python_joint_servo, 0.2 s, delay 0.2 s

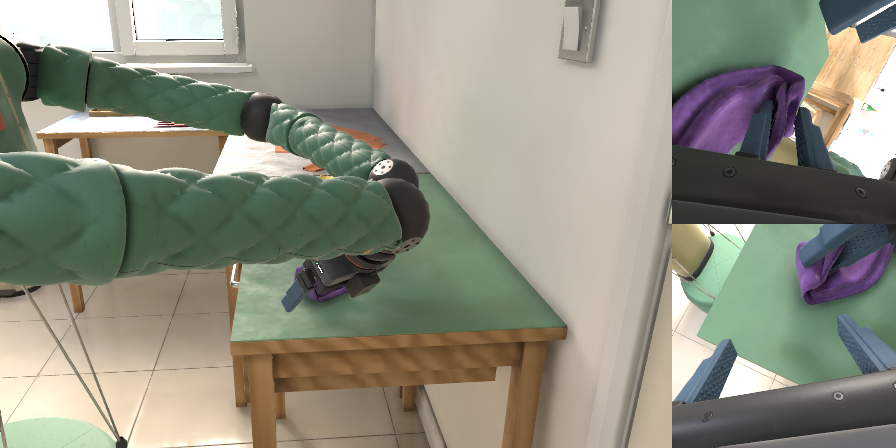R joints 93 61 -105 98 132 -79 -96, 706 -319 837, -38 55 -74, 82 57 0, 100. L joints 77 12 -88 78 132 -80 2, 700 -216 817, -68 -46 -57, -47 -32 82, 23. Torso joints 554. Base. Camera 671 -1067 1220, 7 93 -35, 100 -8 0
right.servo_j([1.617, 1.063, -1.826, 1.717, 2.306, -1.371, -1.682])
right.gripper.move(0.100)
left.servo_j([1.336, 0.214, -1.529, 1.355, 2.312, -1.396, 0.043])
left.gripper.move(0.023)
torso.move(0.554)
base.move(0.000, 0.000, 0.000)

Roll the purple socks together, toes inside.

left.servo_j([1.350, 0.221, -1.518, 1.327, 2.307, -1.431, 0.031])
